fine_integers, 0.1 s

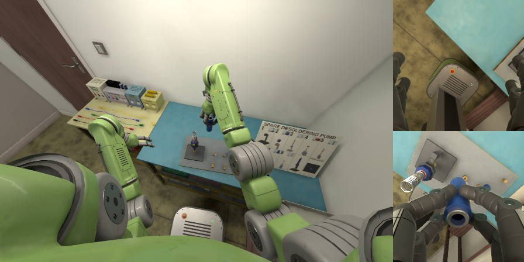R 543 6 323, 0 0 -100, 54 -84 0, 1, tips 19 -9 145, 18 9 145, -18 9 145, -18 -10 145. L 371 361 232, 18 -2 -98, 60 -79 13, 126, tips 18 74 147, 18 -74 147, -18 -74 147, -18 74 147. Base. Camera 105 12 846, 57 9 -82, 15 -99 0
54258,634,32285,30074,8911,15,148,1912,-896,14495,1842,851,14486,-1842,921,14494,-1842,-1018,14496,37081,36088,23204,28906,9798,2482,12610,1843,7401,14657,1842,-7409,14653,-1842,-7409,14653,-1842,7409,14653,0,0,0

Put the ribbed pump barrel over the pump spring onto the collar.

52471,3889,35817,30041,9045,-139,0,1873,-365,14276,1842,-119,14076,-1842,61,14158,-1842,-15,14084,37080,36098,23200,28905,9796,2504,12610,1843,7402,14656,1842,-7410,14652,-1842,-7410,14652,-1842,7410,14652,-8,9,-1
